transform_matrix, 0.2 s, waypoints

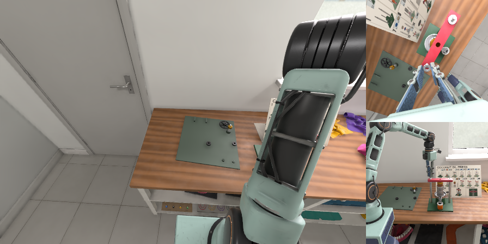R 475 -305 271, 0 0 -100, -76 -65 0, 23. Base. Camera 1 140 738, 70 4 -71, 6 -100 0
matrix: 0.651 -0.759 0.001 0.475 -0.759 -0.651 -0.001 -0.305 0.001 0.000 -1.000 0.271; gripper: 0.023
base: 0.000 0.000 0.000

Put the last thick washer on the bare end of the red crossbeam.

matrix: 0.651 -0.759 0.002 0.476 -0.759 -0.651 -0.001 -0.304 0.002 -0.001 -1.000 0.251; gripper: 0.020
